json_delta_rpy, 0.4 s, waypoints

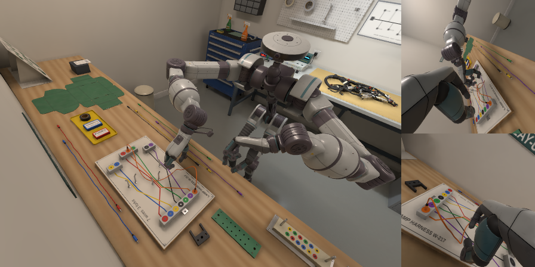R 844 -46 81, 4 0 -100, 100 1 4, 16, tips 24 32 133, 26 84 135, 9 54 93. L 765 179 225, 60 -10 -79, -1 99 -13, 10, tips 22 -36 153, 23 -80 155, 9 -54 93. Base. Camera 1207 352 777, -59 -45 -67, -68 72 11

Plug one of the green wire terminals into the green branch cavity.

{"right": {"position": {"x": -0.9, "y": -18.6, "z": 80.4}, "rotation": {"roll": 0.0, "pitch": 0.1, "yaw": 0.0}, "grip": 0.07, "thumb": {"thumb_x": 0.1, "thumb_y": 6.2, "thumb_z": 0.1}, "index": {"index_x": 1.0, "index_y": -7.0, "index_z": 0.0}, "middle": {"middle_x": 0.0, "middle_y": 0.5, "middle_z": -0.2}}, "left": {"position": {"x": -0.5, "y": 0.2, "z": 0.7}, "thumb": {"thumb_x": -0.6, "thumb_y": 0.2, "thumb_z": -0.2}, "index": {"index_x": -0.1, "index_y": 0.2, "index_z": 0.0}, "middle": {"middle_x": 0.0, "middle_y": -0.4, "middle_z": -0.2}}, "base": {"forward": -0.1, "left": 0.0, "turn_left": 0.0}}
